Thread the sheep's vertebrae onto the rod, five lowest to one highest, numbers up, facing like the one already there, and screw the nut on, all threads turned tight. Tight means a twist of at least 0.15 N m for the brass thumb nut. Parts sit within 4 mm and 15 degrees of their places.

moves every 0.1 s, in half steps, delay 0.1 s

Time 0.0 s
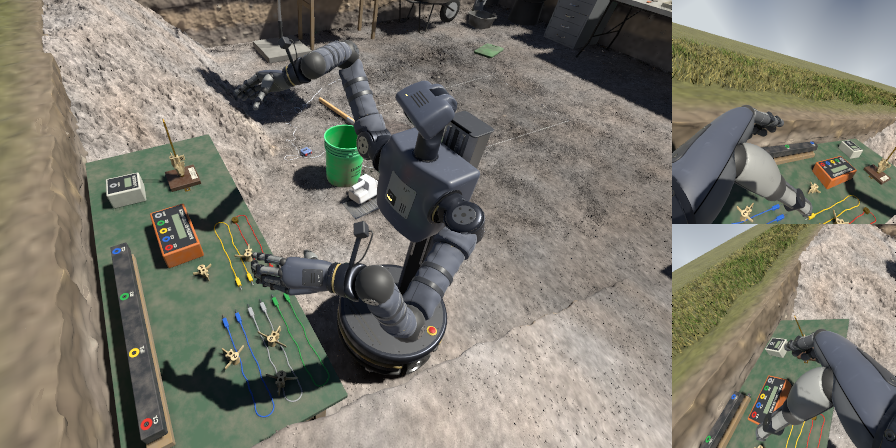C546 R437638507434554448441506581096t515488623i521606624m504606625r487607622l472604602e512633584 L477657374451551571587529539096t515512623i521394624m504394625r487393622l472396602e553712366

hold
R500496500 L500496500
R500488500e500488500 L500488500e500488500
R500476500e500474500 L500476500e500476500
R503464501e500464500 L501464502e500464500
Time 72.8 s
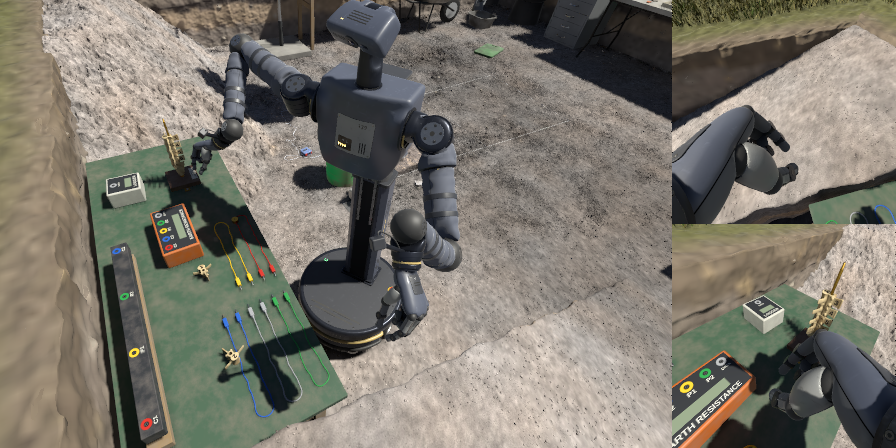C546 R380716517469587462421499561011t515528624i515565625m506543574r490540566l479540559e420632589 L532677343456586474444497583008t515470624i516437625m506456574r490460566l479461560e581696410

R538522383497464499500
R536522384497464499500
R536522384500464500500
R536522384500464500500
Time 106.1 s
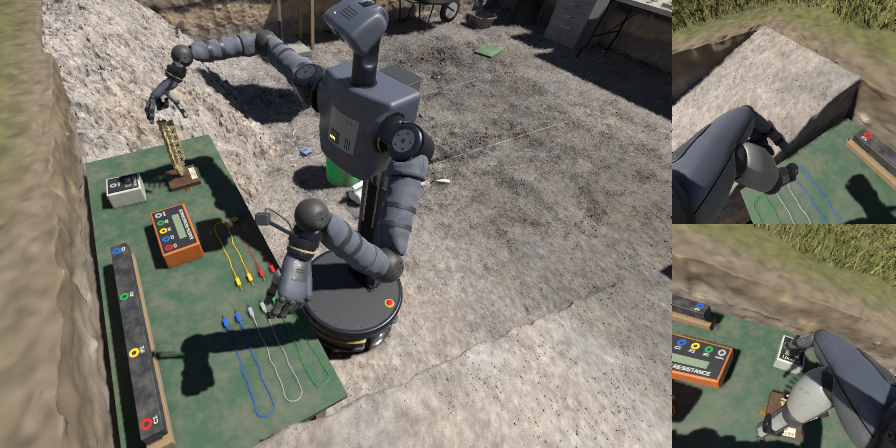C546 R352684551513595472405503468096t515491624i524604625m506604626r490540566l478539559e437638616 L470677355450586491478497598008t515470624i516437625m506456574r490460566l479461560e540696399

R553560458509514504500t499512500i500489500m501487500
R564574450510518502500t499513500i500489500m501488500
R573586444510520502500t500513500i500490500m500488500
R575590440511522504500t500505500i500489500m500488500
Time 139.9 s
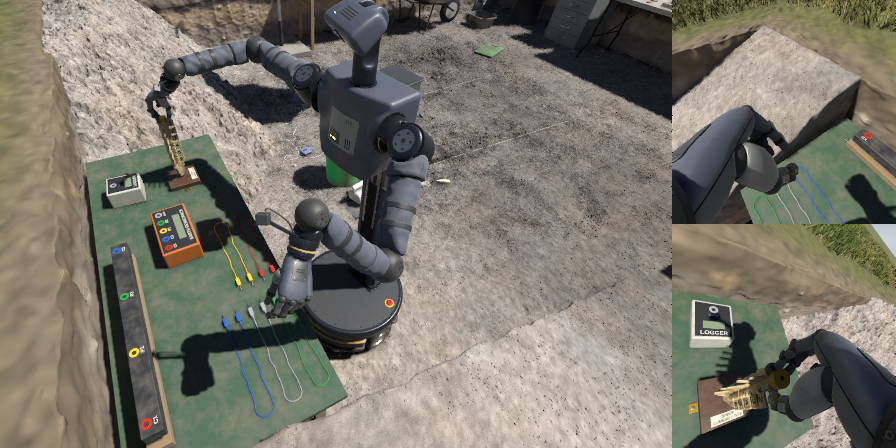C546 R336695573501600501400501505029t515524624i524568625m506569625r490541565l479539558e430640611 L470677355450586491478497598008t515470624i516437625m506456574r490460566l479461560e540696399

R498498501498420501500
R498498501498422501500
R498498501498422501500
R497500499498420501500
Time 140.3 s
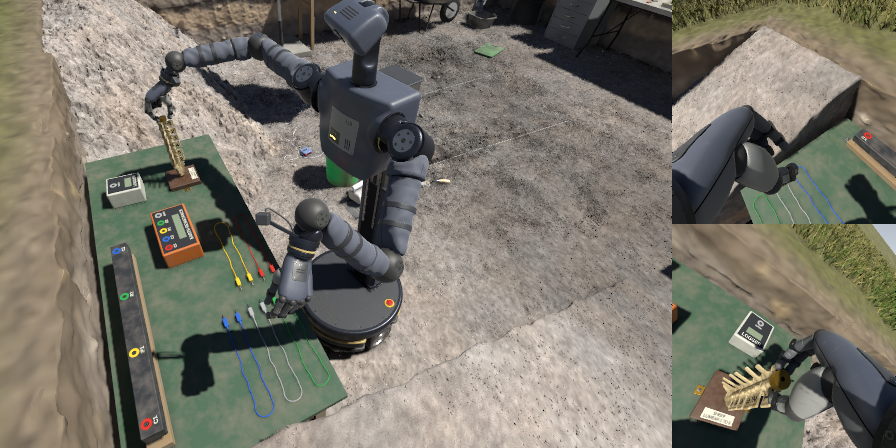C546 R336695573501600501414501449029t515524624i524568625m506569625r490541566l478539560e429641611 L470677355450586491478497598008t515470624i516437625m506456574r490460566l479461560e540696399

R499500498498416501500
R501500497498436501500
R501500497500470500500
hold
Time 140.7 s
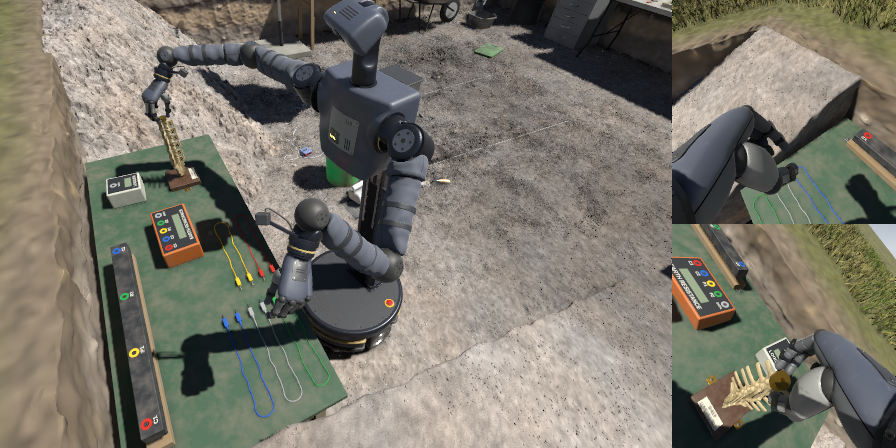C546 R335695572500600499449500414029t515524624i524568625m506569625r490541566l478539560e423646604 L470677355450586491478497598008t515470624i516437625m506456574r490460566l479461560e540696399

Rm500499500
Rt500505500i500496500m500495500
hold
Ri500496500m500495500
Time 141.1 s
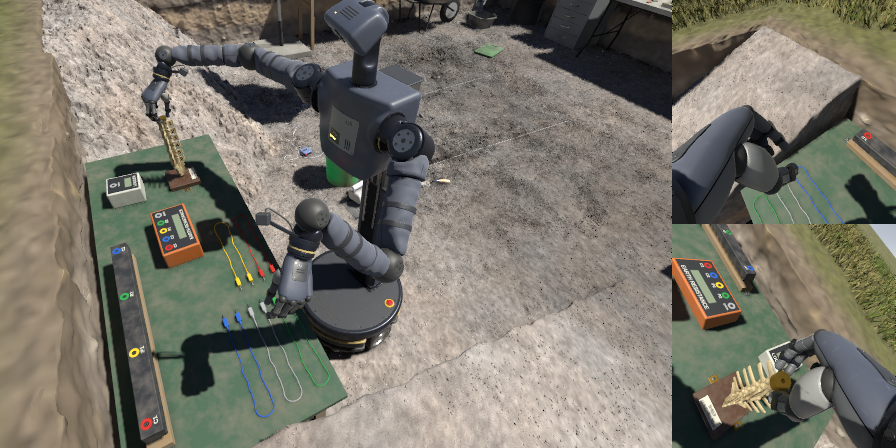C546 R336695572500600500450500413027t515525624i524567625m506567625r490541566l478539560e423646604 L470677355450586491478497598008t515470624i516437625m506456574r490460566l479461560e540696399

Rt500499500i500496500m501500500
hold
Rt500501500i499500500m500499499
Rt501514496i499495498m499492497r500500499l501501499
Rt502524492i498490496m499488495r500500497l501500497
R501500502500522500500t502524492i498489496m499488495l501500497
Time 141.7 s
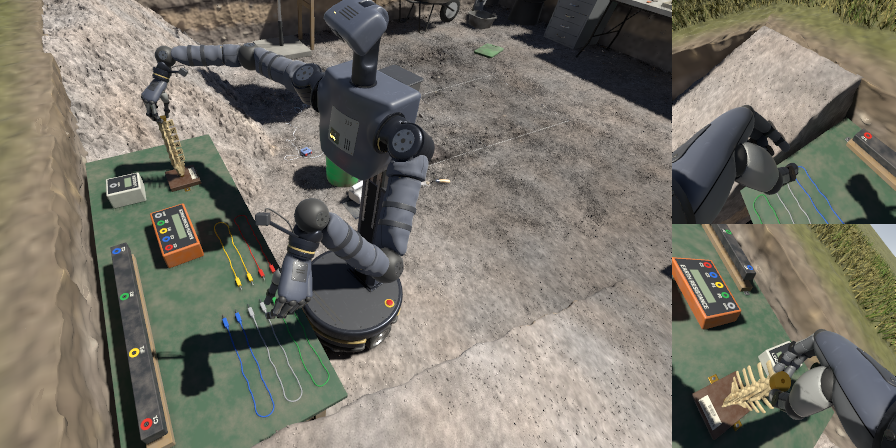C546 R336695572500600500450500413020t515529624i524563625m506564625r490541565l479539559e423646604 L470677355450586491478497598008t515470624i516437625m506456574r490460566l479461560e540696399

R501498502501556502500m500488495r500500497l501500497
R501498502501576502500t503524492i498489497r500500497l501500497
R501498502500580500500t503527490i498487496m500486495
R501498502500578500500t504530488i498485495m499484493r500500497l500500498e521488521
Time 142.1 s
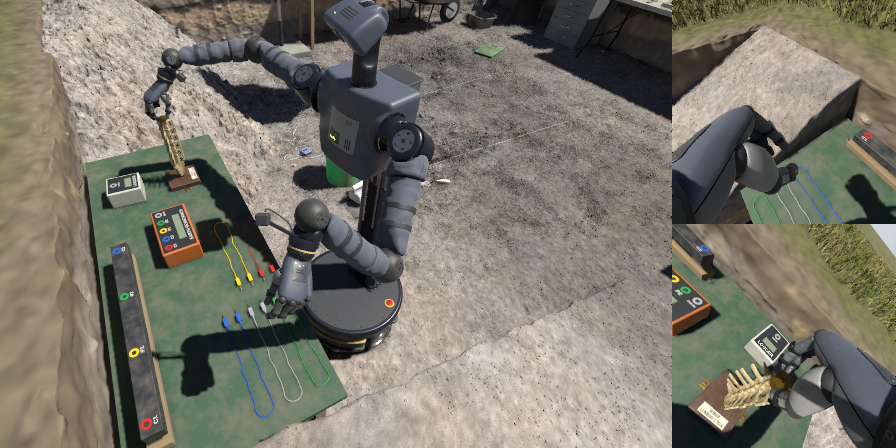C546 R336695572501600501416501446019t515530624i524563625m507564625r490540561l479539555e430640611 L470677355450586491478497598008t515470624i516437625m506456574r490460566l479461560e540696399

R501500502500578500500t504530487i498484494m499483492l500500498
R501500502500580500500r500501497l500501498
R501500502500582500500
R501498502500588500500
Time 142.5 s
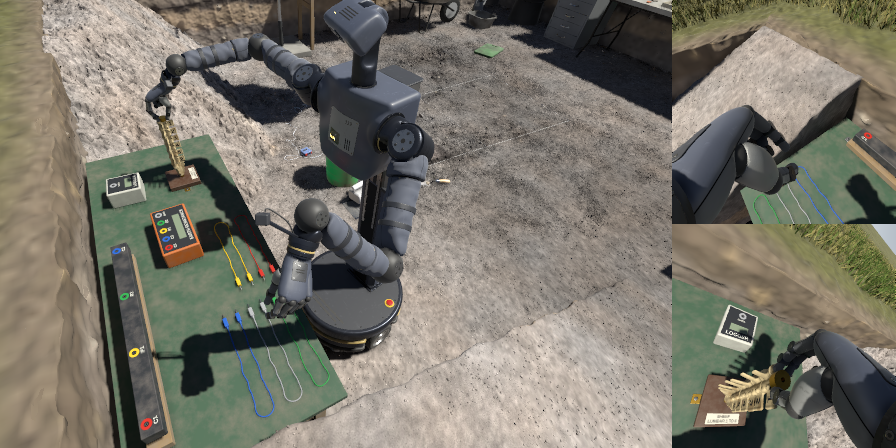C546 R335695572501600500400501502018t515531624i525562625m507564625r490541558l479540552e430640611 L470677354450586491478497598008t515470624i516437625m506456574r490460566l479461560e540696399

R501500502500598500500r500501499l500501499
R501500502500608500500
R501498502500612500500
R501498502502612499500r499501499l500501499e435542419
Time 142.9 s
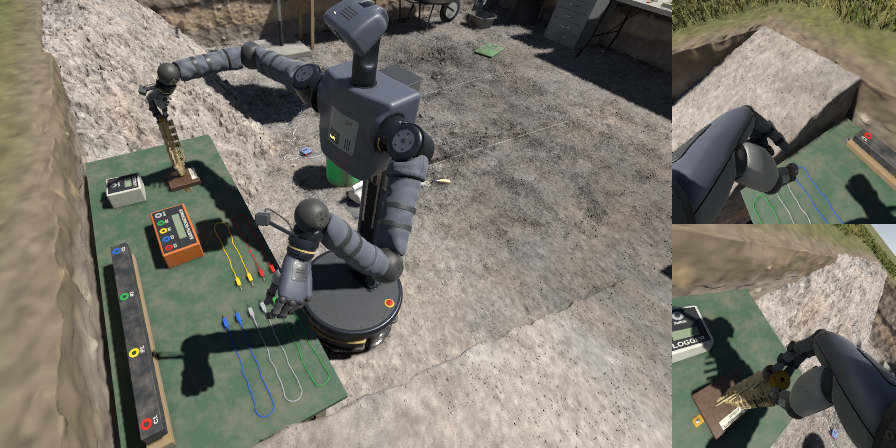C546 R335695572500600499429500571018t516530624i525562625m507564625r490542557l479541551e420648601 L470677354450586491478497598008t515470624i516437625m506456574r490460566l479461560e540696399

R503498501501610497500
R503498501502590499500
R505498502502548499500
R505498502
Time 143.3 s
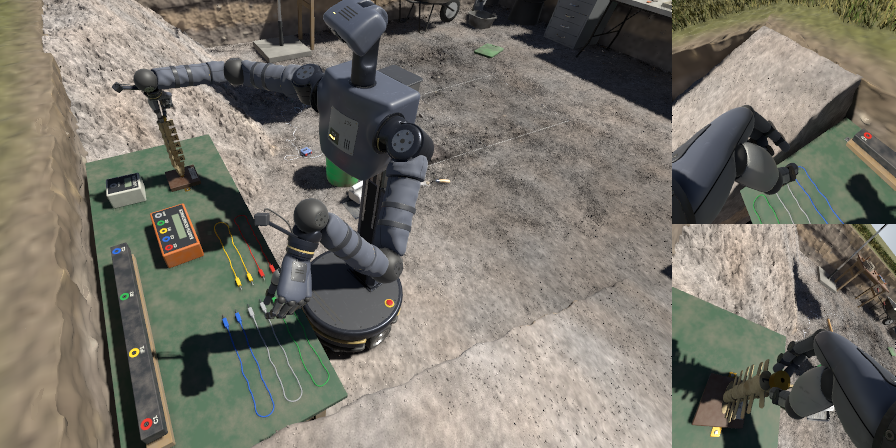C546 R335695572500600500483500599018t516530624i525562625m507564625r490542556l478542551e410654586 L470677354450586491478497598008t515470624i516437625m506456574r490460566l479461560e540696399

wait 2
Rt501518494i498491497m499491496
Rt500502500i500499500m500499500
Rt500499500i500501500m500501500
Rt500498500i500503500m500503500
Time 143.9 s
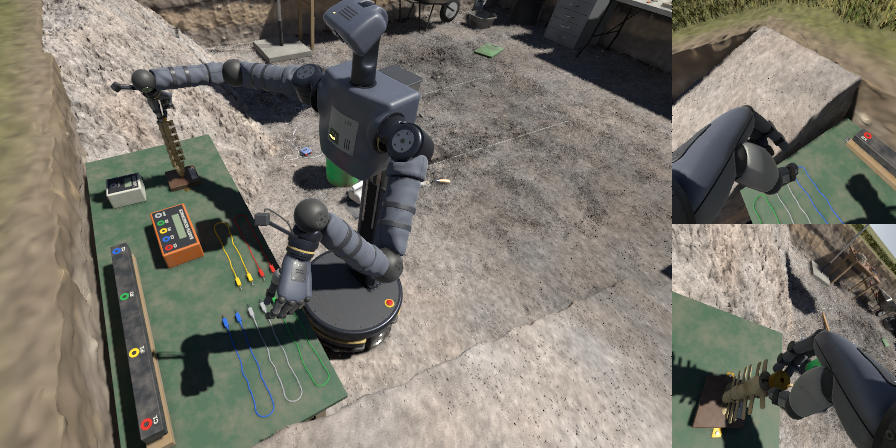C546 R335695573500600500484500599021t516528624i525563625m507564625r490542556l478542551e410654586 L470677355450586491478497598008t515470624i516437625m506456574r490460566l479461560e540696399

Rt499497500i500503500m500504500
Ri500503500m500503500
hold
Ri499502500r500498503l500499501
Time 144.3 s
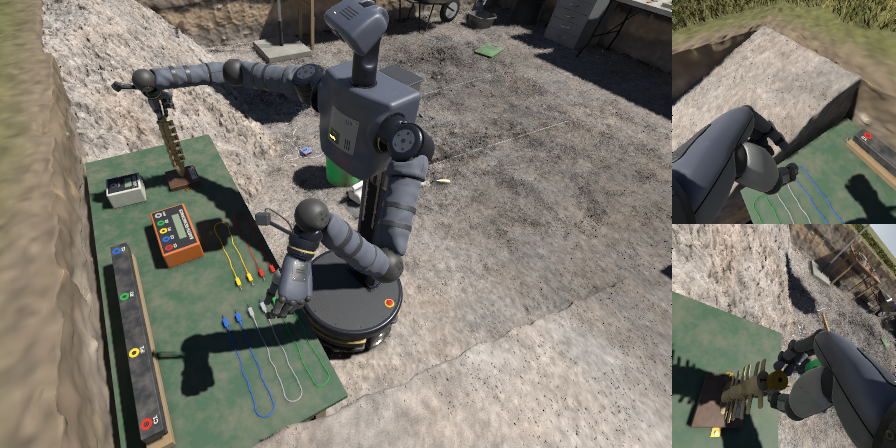C546 R336695573500600500484500599028t516525624i525567625m507568625r490542556l478542551e410654586 L470677355450586491478497598008t515470624i516437625m506456574r490460566l479461560e540696399

R500500500500478500500r500498506l501498505
R500500500498436501500i499501500r500498506l500499504
R501498502498404501500r500500503l501499506
R504498503500392500500t499500500m499501500r500500502
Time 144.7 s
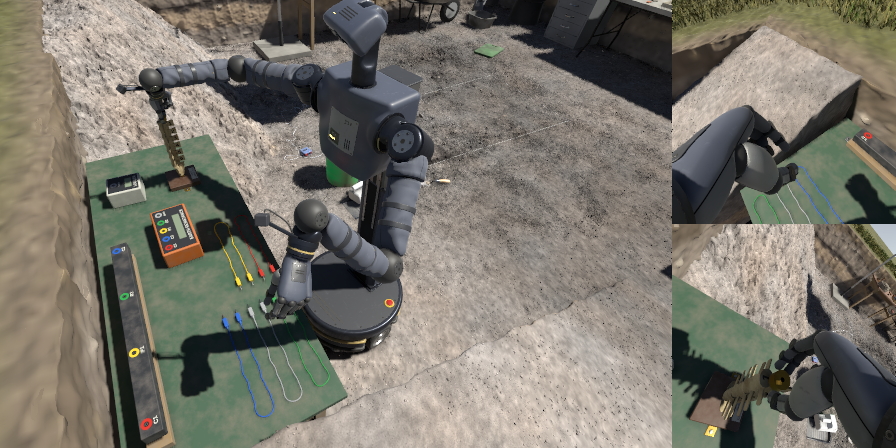C546 R335695572500600500455500589029t516525624i524568625m507568625r490540562l478540555e413652592 L470677354450586491478497598008t515470624i516437625m506456574r490460566l479461560e540696399

R503498501500388500500r500500502l501499503
R501500497500388500500r500500502l500500502
R499498498498394501500r500500502
R500498500498406501500r500500502l500500501
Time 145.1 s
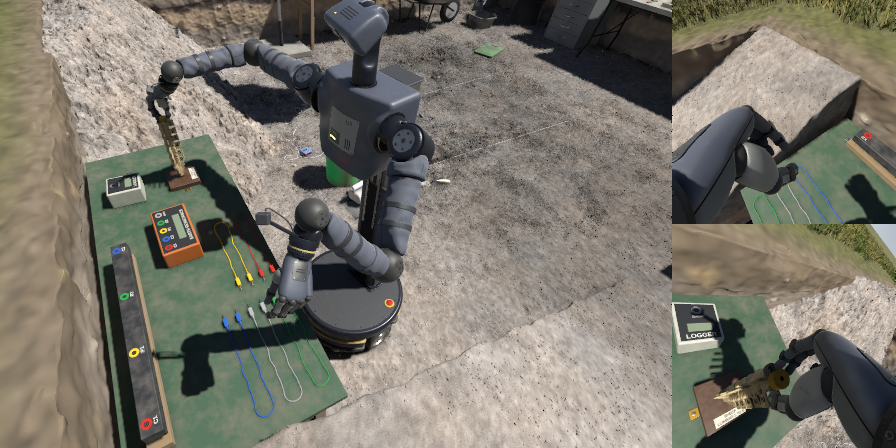C546 R336695572501600501402501520029t515525624i524569625m506569625r490540565l479539559e428641610 L470677355450586491478497598008t515470624i516437625m506456574r490460566l479461560e540696399

R501498502498414501500
R498498501498420501500
R496498502498422501500
R498500501498424501500
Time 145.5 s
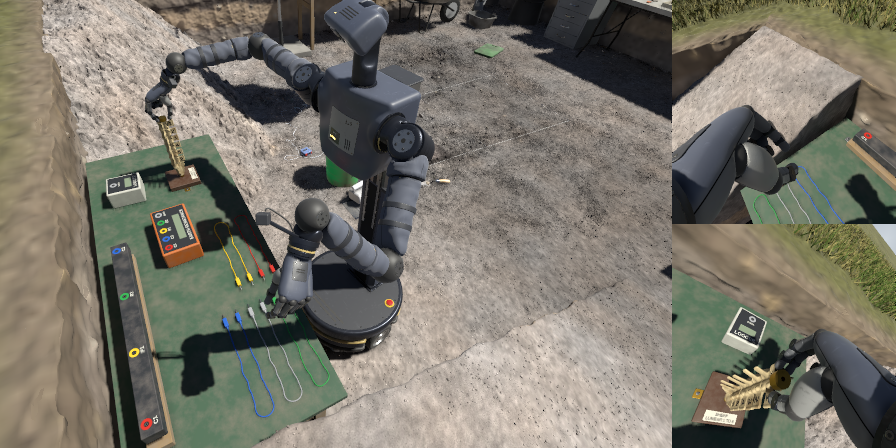C546 R336695573501600501408501460029t515525624i524569625m506569625r490540566l479539560e431640612 L470677355450586491478497598008t515470624i516437625m506456574r490460566l479461560e540696399

R500500500498420501500
R499500498500416500500
R499498498501426502500
R501500497499456503500
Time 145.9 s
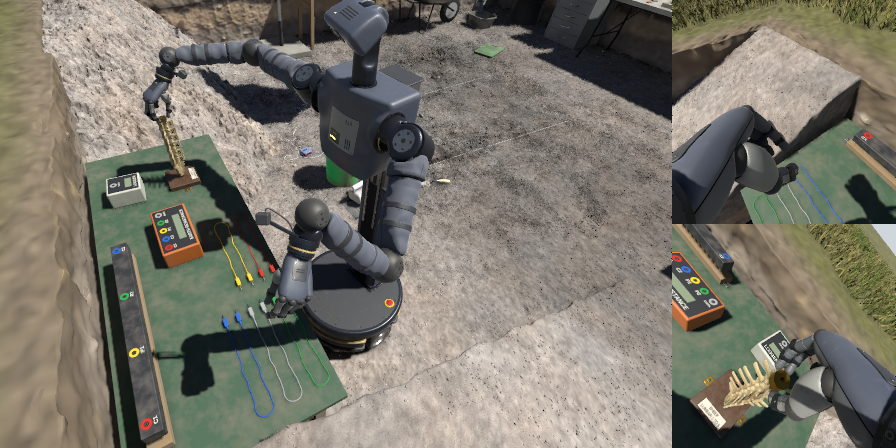C546 R335695573500600500444500417029t515525624i524569625m506569625r490540566l479539560e424645606 L470677355450586491478497598008t515470624i516437625m506456574r490460566l479461560e540696399

hold
hold
Rt500505500i500495500m500495500
hold
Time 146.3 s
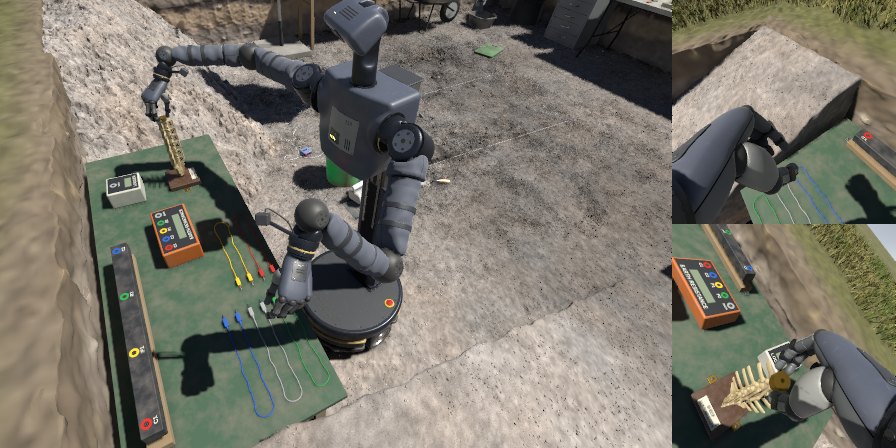C546 R336695573499600500450499413027t515526624i524567625m506568625r490540566l479539560e423646605 L470677355450586491478497598008t515470624i516437625m506456574r490460566l479461560e540696399

Rt500505500i500495500m500495500
Rt500499500i500495500m500501500
Rt500502500i499499500m500499500
Rt501516495i499494498m500492497r500500498l500500498
Rt503526491i498489496m500487495r500500497l501500497
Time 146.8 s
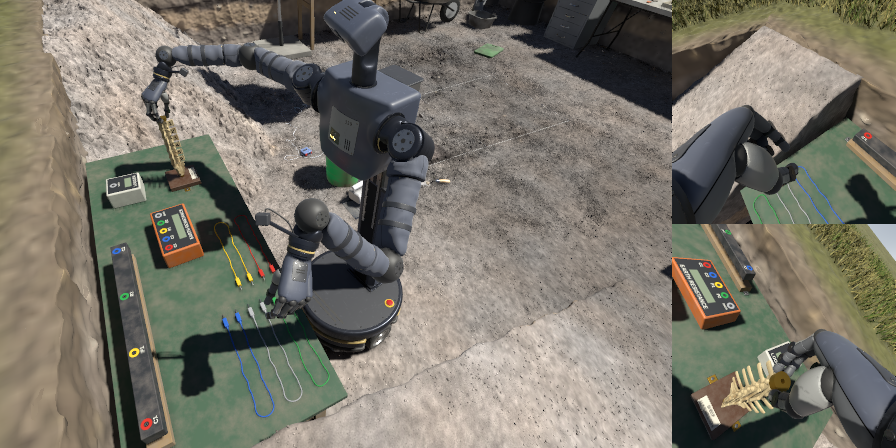C546 R336695572499600500450500413022t515528625i524563626m506566626r490540566l479539560e423646605 L470677355450586491478497598008t515470624i516437625m506456574r490460566l479461560e540696399

Rr500500497
R498500501500510500500t502524492i498489496m499488495r500500497l501501497
R498500501502542499500r500500497
R498500501502570499500t502524491i498489496m499488495r500500497l500500498
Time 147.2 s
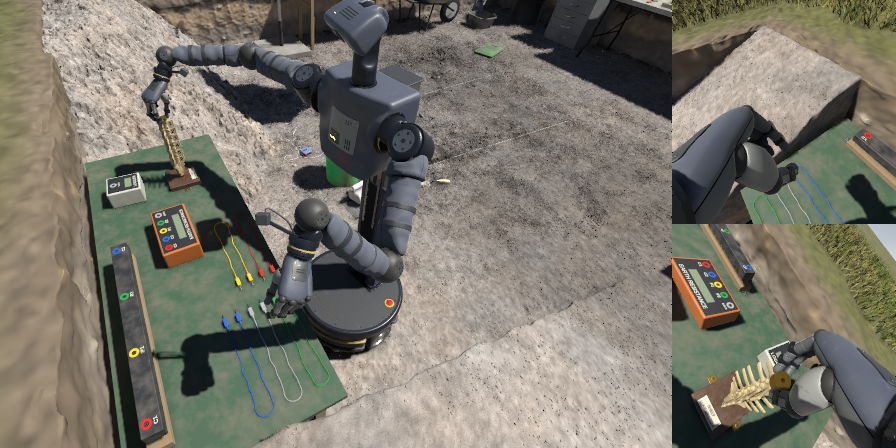C546 R336695573500600500448500415019t516530624i524562625m506565625r490540562l479539556e424646605 L470677355450586491478497598008t515470624i516437625m506456574r490460566l479461560e540696399

R501500502500580500500t502528489i497487496m500486495r500501497l500500498
R499500503498580501500t502529488i497486495m500486494l500500498
R499500503500578500500t503531487i497484494m500484493r500501497l500501498e516490514
R500500500500578500500l500501498
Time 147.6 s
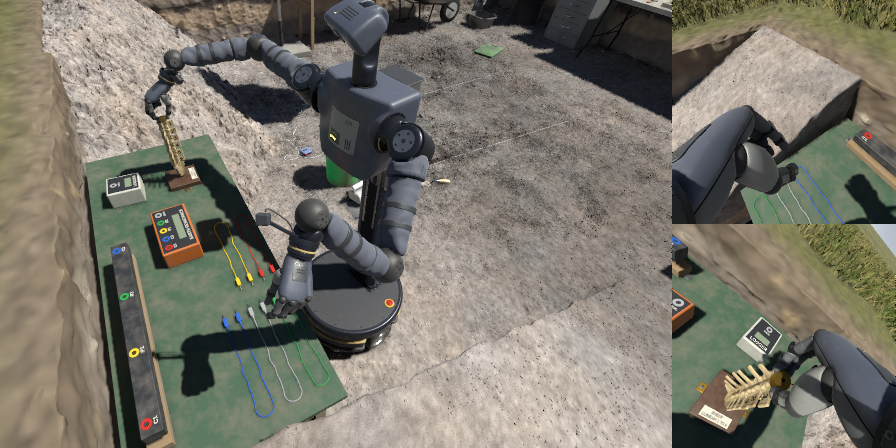C546 R336695572500600501411501454018t516531624i524563625m506565625r490541559l479540554e431640611 L470677354450586491478497598008t515470624i516437625m506456574r490460566l479461560e540696399

R499500503500580500500m500483493r500501498
R499500503500584500500t503531486l500501499
R501500502500596500500r500501499l500501499
R501500502500606500500
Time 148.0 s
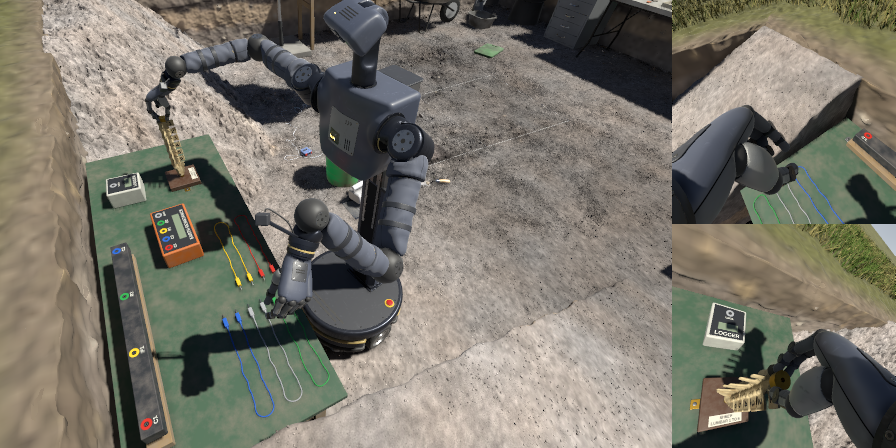C546 R335695572501600500402500520018t516531624i524562625m507565625r490542556l478541551e427642609 L470677354450586491478497598008t515470624i516437625m506456574r490460566l479461560e540696399

R501500502500610500500
R502500504500610500500e437542427
R502498504500612500500
R504498503501604497500
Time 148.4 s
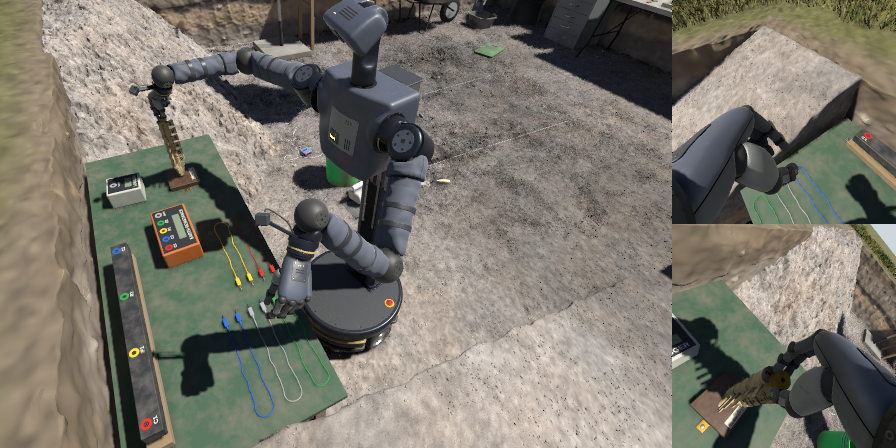C546 R335695572500600499438500579018t516531624i524562625m507565625r490542556l478542551e418650599 L470677354450586491478497598008t515470624i516437625m506456574r490460566l479461560e540696399

R505500502501564497500
R505498502502524499500
hold
hold
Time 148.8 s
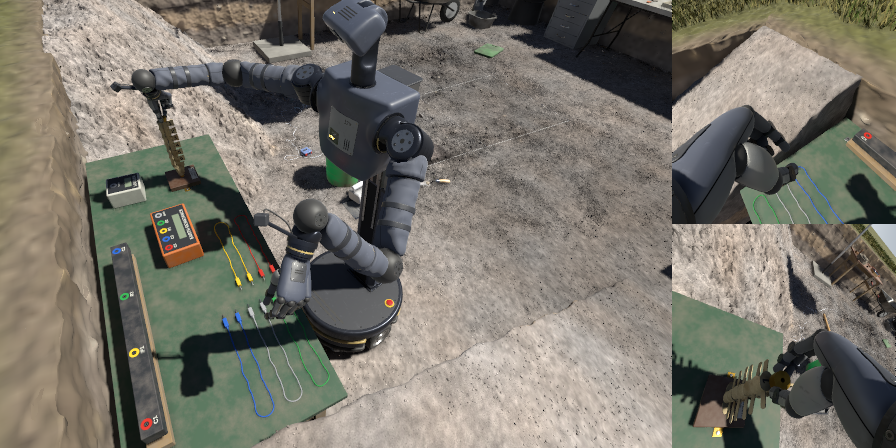C546 R335695572500600500484500599018t516531624i524562625m507565625r490542556l478542551e410654586 L470677354450586491478497598008t515470624i516437625m506456574r490460566l479461560e540696399

R505498502499498498500t501524491i498488496m499487495r500501500
Rt500509498i499496499m499496499
Rt500499500i500501500m500501500r500499500
Rt500498500i499502500m500502500r500499500
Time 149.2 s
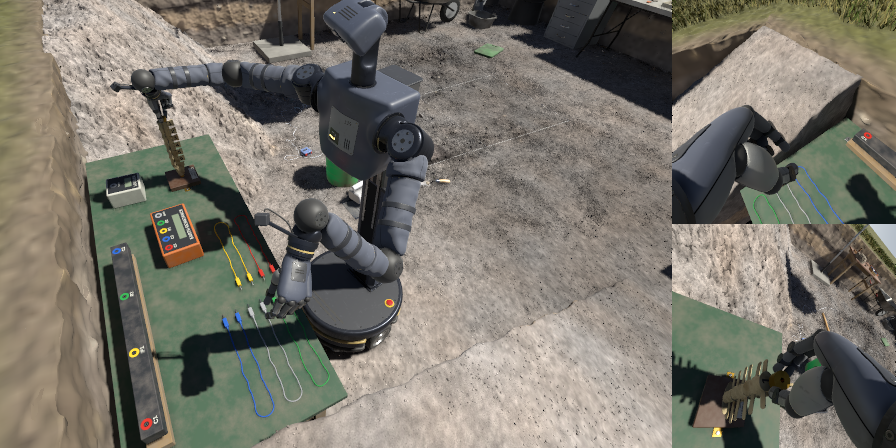C546 R335695572500600500484500599020t516530624i525563625m507565626r490543556l478542551e410654586 L470677354450586491478497598008t515470624i516437625m506456574r490460566l479461560e540696399

R505500502t499497500i499503500m501503500
Rt499497500i500503500m500504500
Rt499497500i500503500m500502500r500500503l500498504
Rt499498500r500499503l500499503
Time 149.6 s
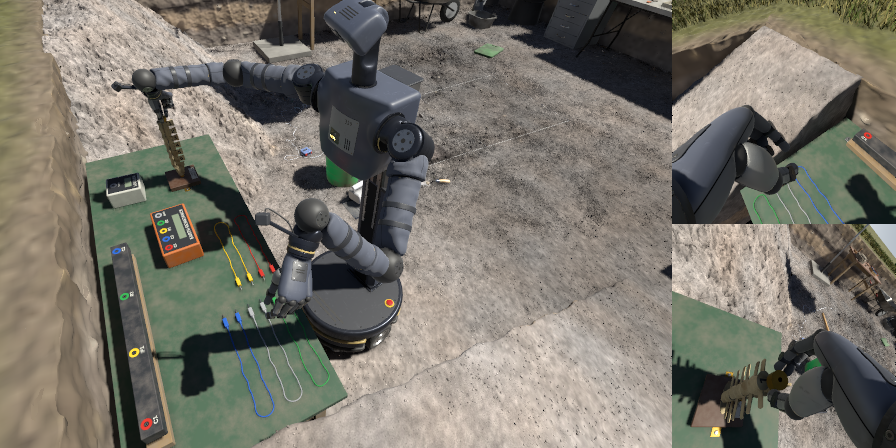C546 R336695573500600500484500599028t516526624i524567626m507569626r490542556l478542551e410654586 L470677355450586491478497598008t515470624i516437625m506456574r490460566l479461560e540696399

R499500498500492500500t499499500r500499507l501498505
R498500501500454500500m499500500l501500503
R499500503500414500500l500500503
R502498504498394501500r500500502l500500502
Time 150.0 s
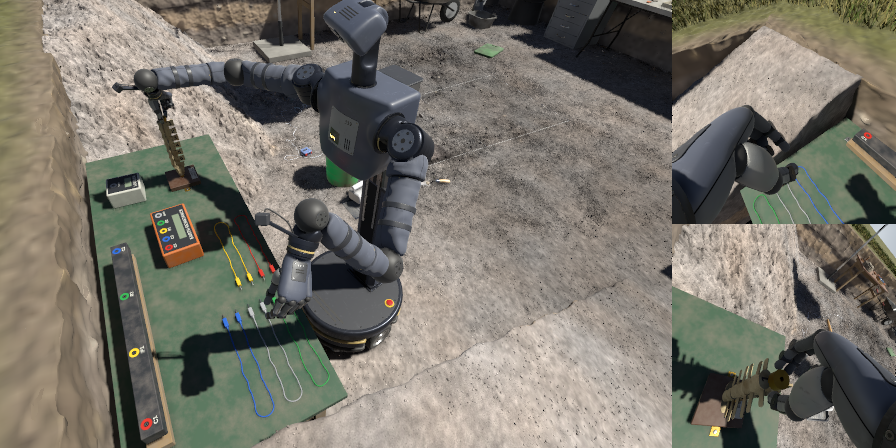C546 R335695572501600500462500592030t515524624i524569626m506569626r490541563l479540556e415652594 L470677354450586491478497598008t515470624i516437625m506456574r490460566l479461560e540696399

R504496500498388501500r500500502
R502498499500388500500i499500500l500500501
R501500497500390500500r500500501l500500501
R499498498498400501500
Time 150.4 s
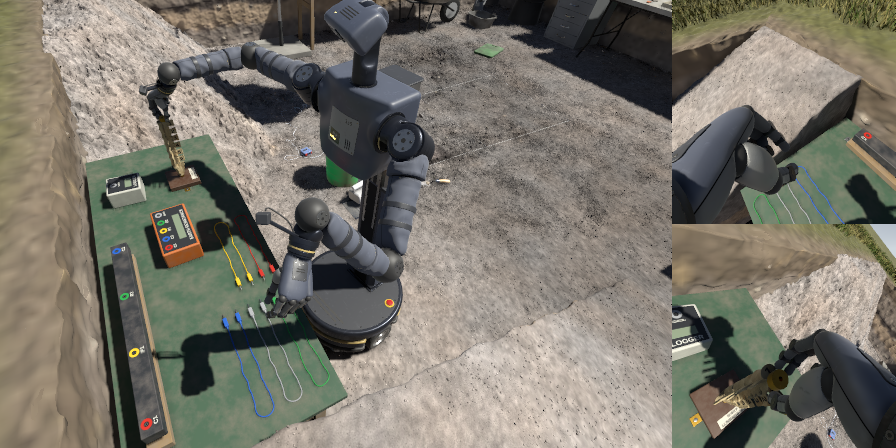C546 R336695573501600501411500545030t515524624i524569626m506569626r490541565l478540558e425645607 L470677355450586491478497598008t515470624i516437625m506456574r490460566l479461560e540696399

R500498500498412501500l501499501
R501500502498418501500
R498498501498420501500
R496498502498424501500
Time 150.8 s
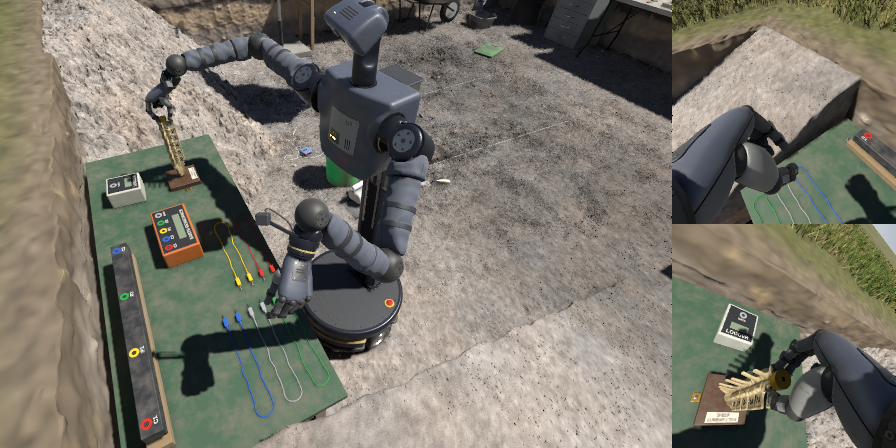C546 R336695572501600501402501479030t515524624i523569626m506569626r490540566l479539559e431639612 L470677355450586491478497598008t515470624i516437625m506456574r490460566l479461560e540696399

R498498501498422501500
R500500500500418500500
R499500498500418500500
R501500497498442501500
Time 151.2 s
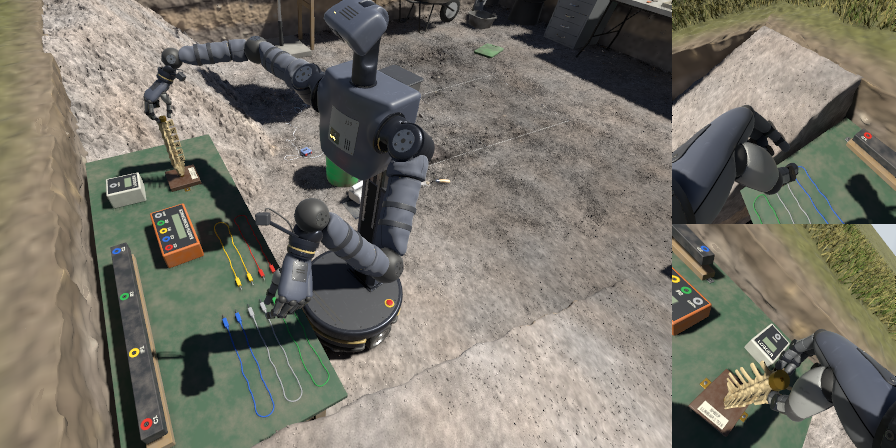C546 R335695573501600501435501424030t515524624i523569626m506569626r491540566l479539559e424645606 L470677355450586491478497598008t515470624i516437625m506456574r490460566l479461560e540696399

hold
hold
Rt500503500i500497500m500496500
Rt500505500i500494500m500494500
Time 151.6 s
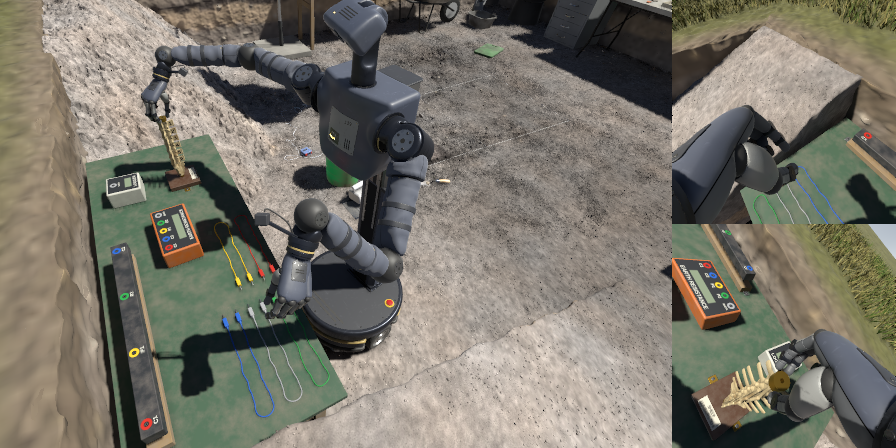C546 R336695573500600500450500413030t515524624i523569626m506569626r491540566l479539559e423646604 L470677355450586491478497598008t515470624i516437625m506456574r490460566l479461560e540696399

Rt500505500m500494500
Rt500505500i500494500m500499499
Rt500504499i500498499m500497498
Rt501517495i499492497m500491496r500500498l500500498
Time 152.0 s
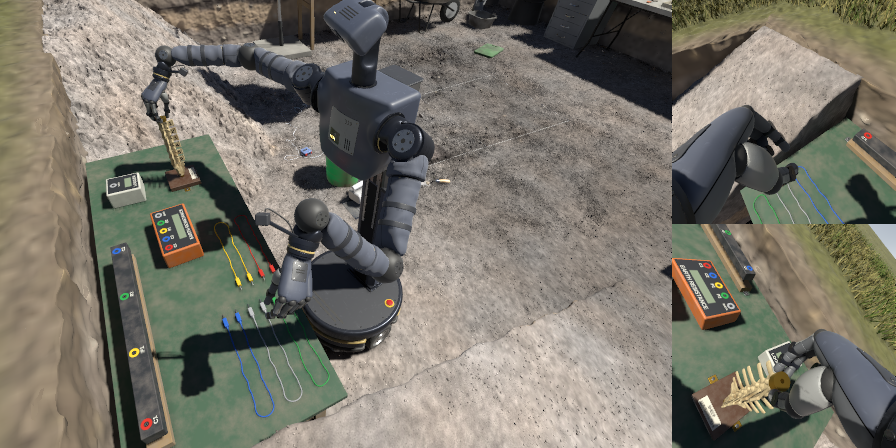C546 R336694572500600500450500413021t515528625i524563626m506565625r491540566l479539559e423646604 L470677355450586491478497598008t515470624i516437625m506456574r490460566l479461560e540696399

Rt503528489i498487495m500485494r500500497
Rt502523492i498488496m499487495l501500497
Rr499500497
R500500500500528500500t502523492r499500497l501501497
R500500500502562499500t502524491i498488496r500500497
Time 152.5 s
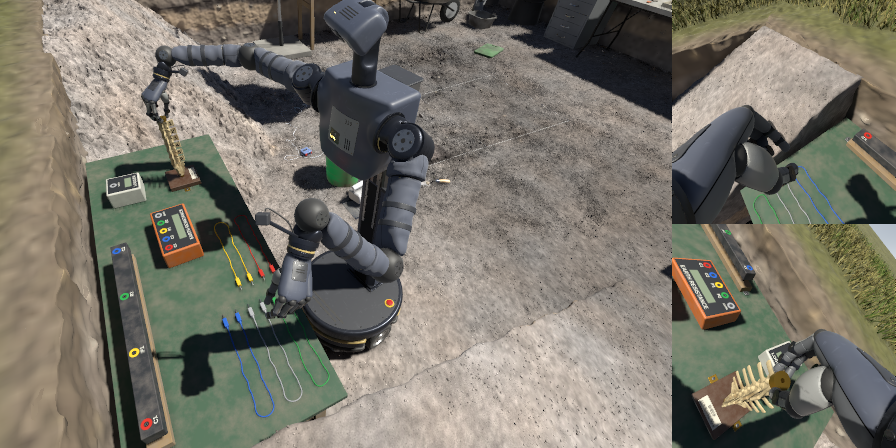C546 R335695573500600500448500415019t515530624i524563625m505564625r490540562l479539556e424645606 L470677355450586491478497598008t515470624i516437625m506456574r490460566l479461560e540696399

R501500502503580501500t502525490i498488496m500488495r500501497l500500498
R501500502501580502500t502527489i498486495m500486494r500501497l500500498e531478531
R501500502498578501500t503530487i498484494m500484493l500500498
R501500502500578500500t503531487r500501498l500501498
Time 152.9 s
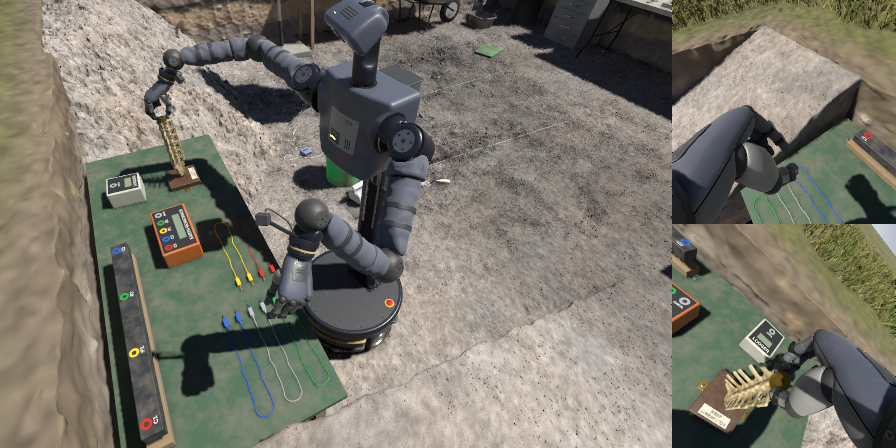C546 R336695572500600501414501449018t515530624i524563625m505564625r490541559l479540553e430640611 L470677354450586491478497598008t515470624i516437625m506456574r490460566l479461560e540696399

R501500502500578500500
R501500502500582500500i497483494r500501499l500501499
R501500502500590500500r499501499l500501499
R501500502500602500500
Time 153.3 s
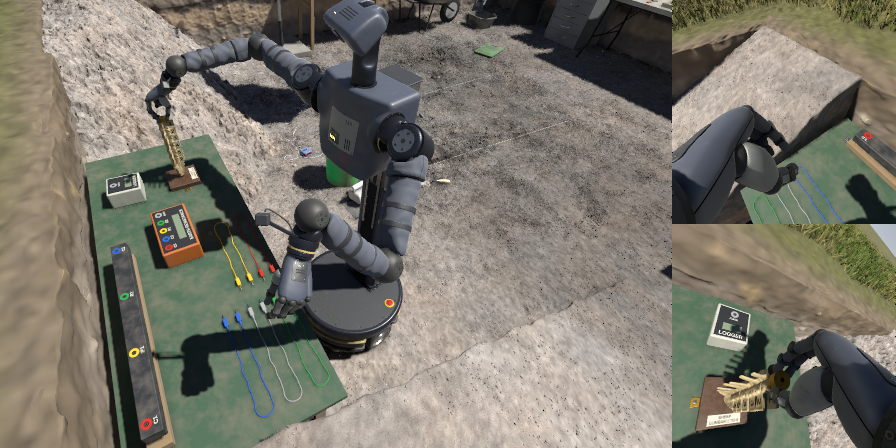C546 R335695572500600500400500505018t516531624i525563625m506564625r490542557l478541551e430640611 L470677354450586491478497598008t515470624i516437625m506456574r490460566l479461560e540696399

R501500502500610500500
R501500502500612500500
R501500502499610498500
R502500504499610498500e438534408
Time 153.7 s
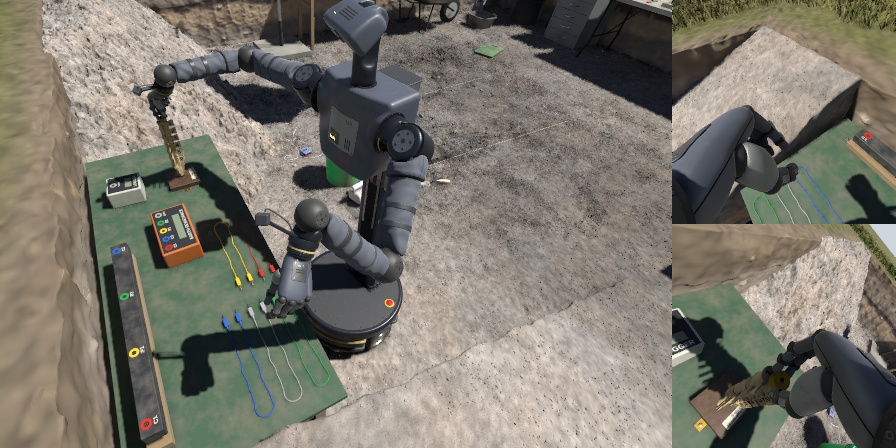C546 R335695572500600499440500580018t516530624i525562625m506564625r490543556l478541551e416652596 L470677354450586491478497598008t515470624i516437625m506456574r490460566l479461560e540696399

R505500502502582499500
R505498502504538498500
hold
hold
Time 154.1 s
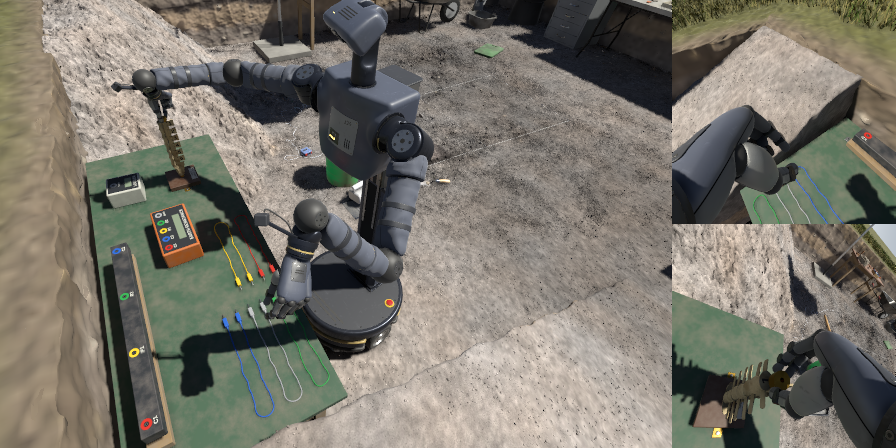C546 R335695572500600500484500599018t516530624i525562625m506563625r490543556l478541551e410654586 L470677354450586491478497598008t515470624i516437625m506456574r490460566l479461560e540696399

Rt502530488i496484494m500485494
Rt501515495i498492497m500493497
Rt499500500i501500500m499500500
Rt500499500i500501500m499502500
R504500500t499498500i500503500m500503500
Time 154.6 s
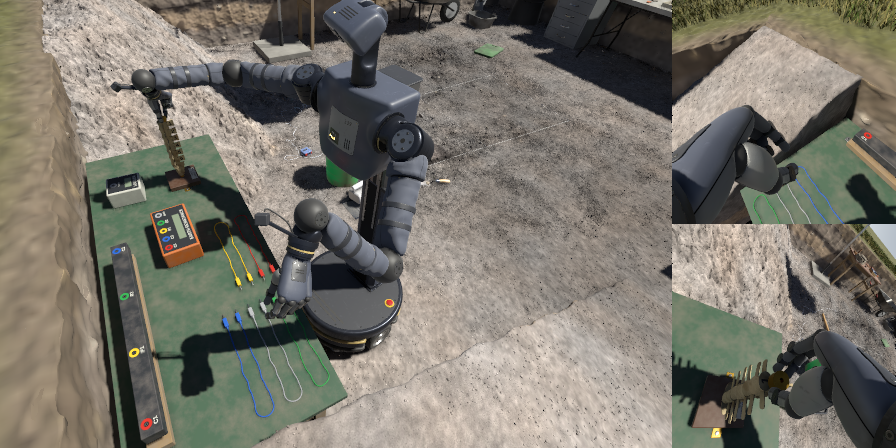C546 R335695573500600500484500599021t517528624i526563625m505564625r490543556l478541551e410654586 L470677355450586491478497598008t515470624i516437625m506456574r490460566l479461560e540696399

Rt499497500i500503500m500504500
Rt499496500i499504500r500499502l500499501
R500500500498500501500t499498500m501502500r500499504l500499503
Rr501497505l501498506
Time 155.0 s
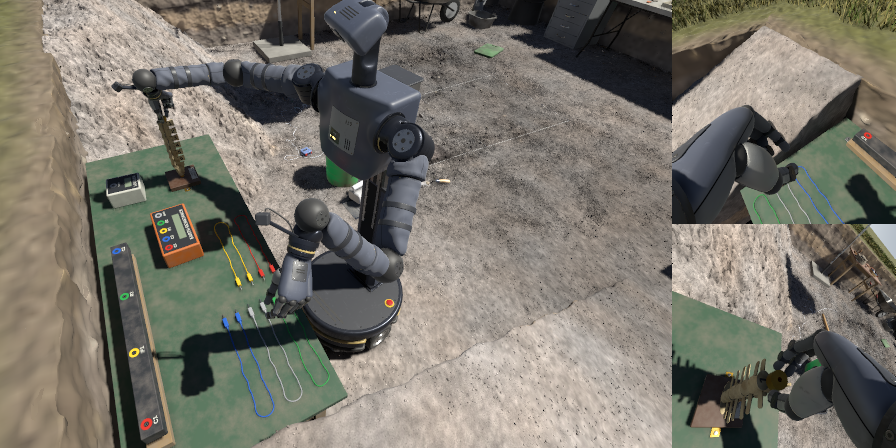C546 R336695573500600500483500599029t516525624i525568626m505568625r490542557l478541551e411654586 L470677355450586491478497598008t515470624i516437625m506456574r490460566l479461560e540696399

R498500501500472500500i499501500r500499506
R498500501500428500500i499500500l501500502
R501498502500398500500r500501503l500500502
R504496503500390500500r500500502
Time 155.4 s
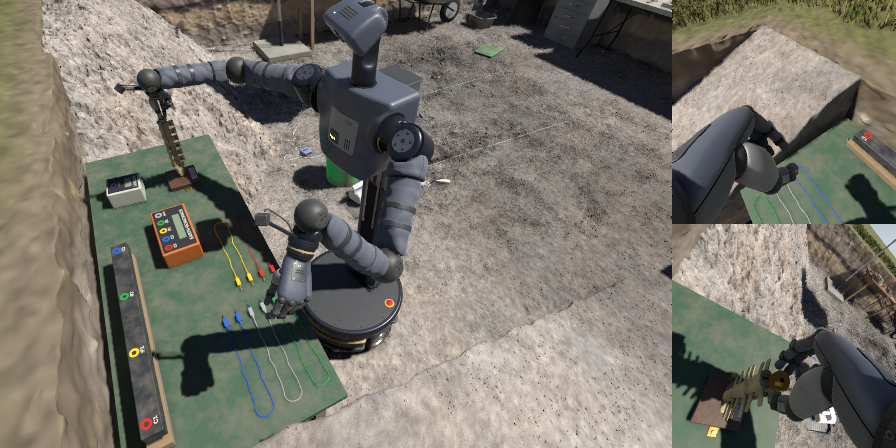C546 R335695573500600500452500587030t515524624i524569626m506569625r490540564l479539557e417651597 L470677354450586491478497598008t515470624i516437625m506456574r490460566l479461560e540696399

R503498501500388500500r500500502l500500502
R501500497497388499500
R501500497497396499500l501500501
R500498500498408501500
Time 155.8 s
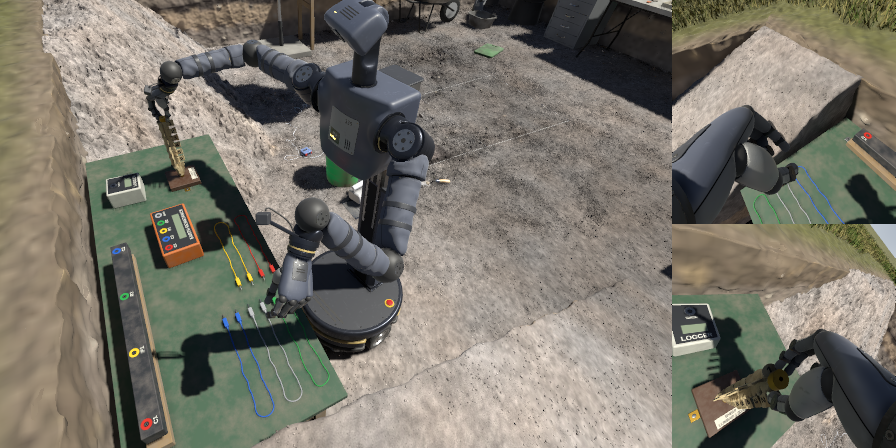C546 R336695572501600500403501525030t515524624i524569626m506569625r490540566l478539559e429641610 L470677355450586491478497598008t515470624i516437625m506456574r490460566l479461560e540696399

R499498503498416501500
R499498503498420501500
R498498501499424503500
R498498501499424503500
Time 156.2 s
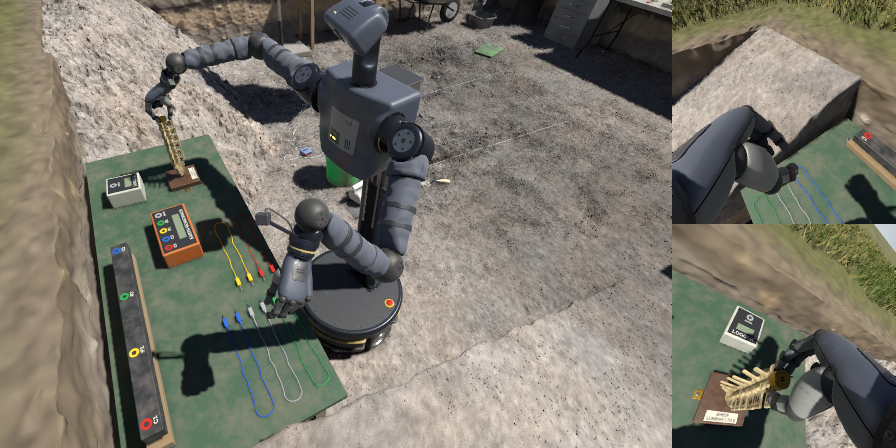C546 R336695573501600501404502470030t515524624i524569626m506569625r490541566l479539559e431639612 L470677355450586491478497598008t515470624i516437625m506456574r490460566l479461560e540696399

R500500500500420500500
R499502498500416500500
R499500498498430501500
R501500497498462501500
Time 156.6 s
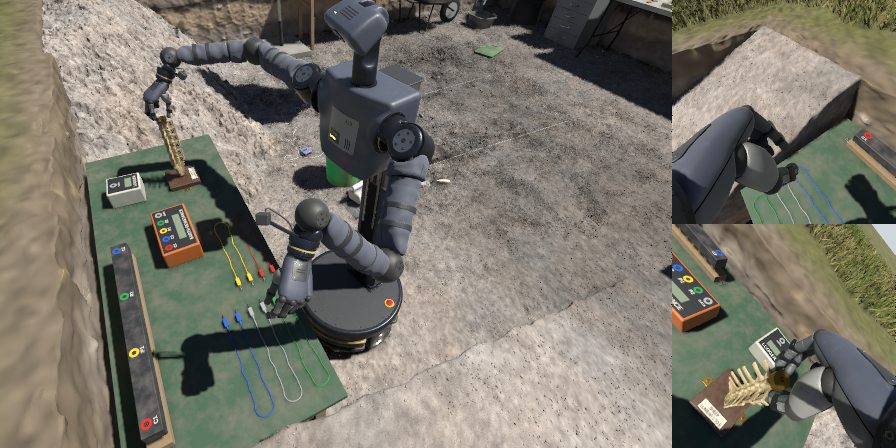C546 R335695573500600500442500419030t515524624i524569626m506569625r490541566l479539559e424645605 L470677355450586491478497598008t515470624i516437625m506456574r490460566l479461560e540696399

hold
R503498501
Rt500505500i500494500m500495500
hold
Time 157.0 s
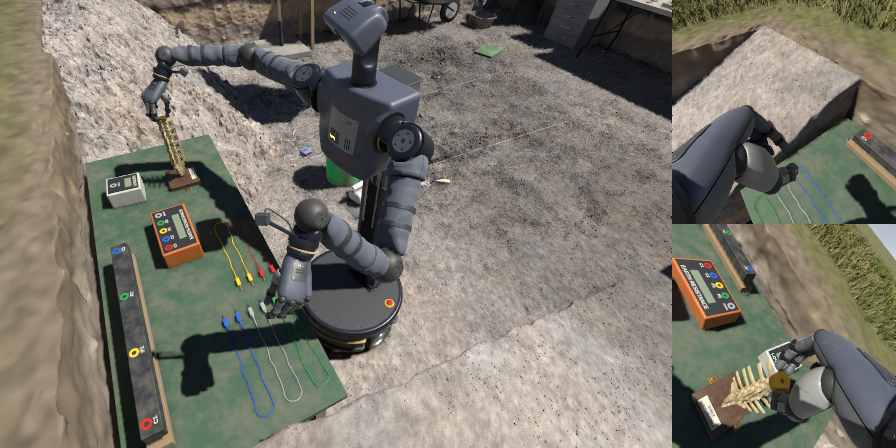C546 R336694573500600500450500413029t515525624i524568626m506569625r490541566l479539559e423646604 L470677355450586491478497598008t515470624i516437625m506456574r490460566l479461560e540696399

Rt500505500i500494500m500495500
Rt500501500i500499500m500499500
Rt501512496i499494498m500494497r500500499l500500499
Rt502525491i498489496m499488495r500500497l500500498
